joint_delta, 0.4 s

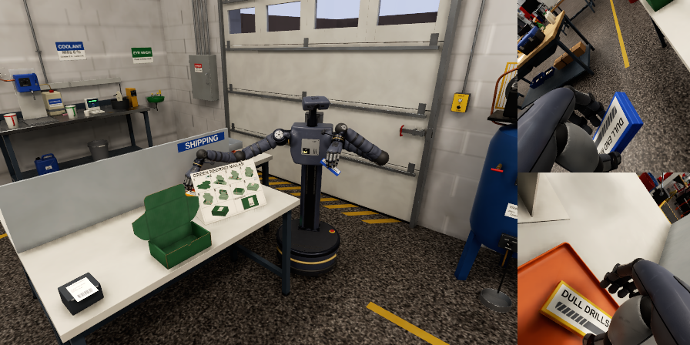R joints 37 57 9 56 45 -73 -23, 530 -715 870, -2 -10 -99, 97 -25 0, 66, tips 15 6 124, 21 87 126, 4 87 125, -13 87 121, -27 88 110. L joints 81 44 -46 124 68 -102 51, 479 152 1074, 9 -2 -100, -96 26 -9, 46, tips 15 -18 124, 20 -81 125, 3 -77 125, -13 -69 121, -27 -75 109. Torso joints 604. Base. Camera 2229 183 1739, -89 -24 -38, -25 97 -2

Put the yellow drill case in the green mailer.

R483487518472515520496501t500500500i500500500m500500500r500500500l500502500 L501499500500500499500485t505458485i499529492m501512497r500500500l500500500 B500500500
